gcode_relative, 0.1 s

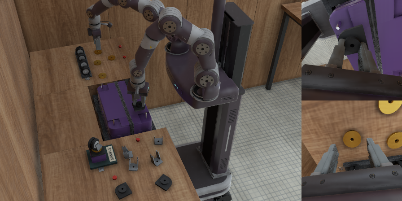R 432 -576 55, 0 -1 -100, -1 100 -1, 62. L 335 59 99, -5 -10 -99, 88 -48 1, 31. Base. Camera 643 1355 1273, -20 -72 -66, -96 28 -1

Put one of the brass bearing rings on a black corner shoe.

T1 G91 G1 X0.0 Y-0.1 Z-9.0
T2 G91 G1 X-3.7 Y5.2 Z-2.0 A0.0 B0.0 C0.0 S21.7
